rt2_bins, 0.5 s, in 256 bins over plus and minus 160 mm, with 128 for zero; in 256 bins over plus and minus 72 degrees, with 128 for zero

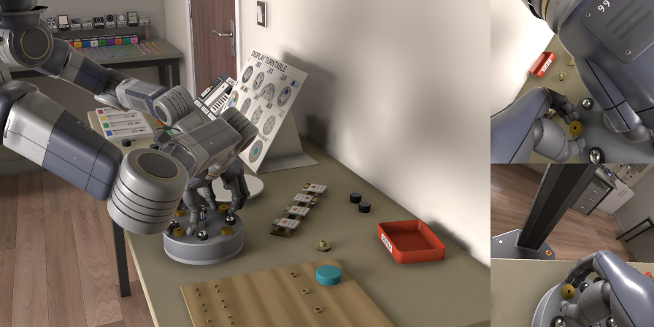R 375 -35 66, 0 1 -100, -89 46 1, 28, tips 15 25 124, 24 68 126, 7 68 125, -10 40 66, -21 39 60. L 474 50 66, 0 0 -100, -84 54 -1, 27, tips 15 -26 124, 24 -68 125, 6 -68 125, -10 -40 66, -21 -39 59. Base. Camera 344 -1062 596, 15 92 -36, 99 -17 -2

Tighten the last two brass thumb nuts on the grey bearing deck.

0 129 127 128 128 128 125 208 129 133 127 128 123 127 128 123 127 128 128 128 128 128 128 128 128 128 128 128 124 208 128 121 127 128 132 128 128 131 128 128 128 128 128 128 128 128 128 128
